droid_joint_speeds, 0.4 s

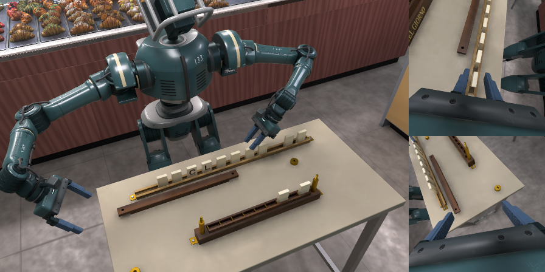R joints 67 77 -56 75 -59 87 -72, 473 -441 1036, 22 61 -76, 94 -34 0, 110. L joints 45 76 -56 129 -76 60 -48, 329 179 941, 0 -63 -78, -100 0 0, 34. Torso joints 398. Base. Camera 1137 -306 1834, -69 26 -67, 37 93 -3

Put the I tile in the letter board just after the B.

[0.00, 0.00, 0.00, 0.00, 0.00, 0.00, 0.00, 0.00, -0.14, -0.05, -0.09, -0.08, -0.13, -0.13, -0.10, 0.69, 0.000, 0.000, 0.000, 0.000]
